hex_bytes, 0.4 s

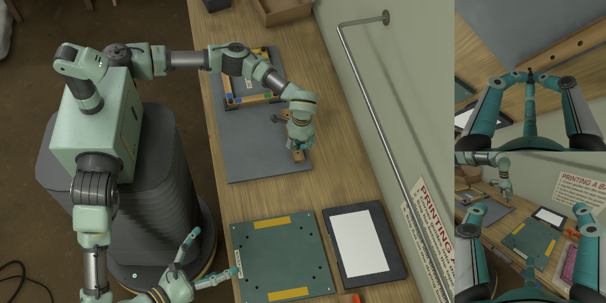R -100 1062 320, 74 25 62, 52 38 -77, 142, tips 0 -82 147, 71 41 147, -71 41 147. L 164 1270 774, 1 100 -1, -16 1 99, 11, tips 0 14 146, 11 -6 146, -12 -7 146. Base. Camera 1347, -5 86 51, 100 6 0

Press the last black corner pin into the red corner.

8017F580480080080000080080080080080080080080080093BB5D7299D6504807DC2800800800800800800800800800800800800
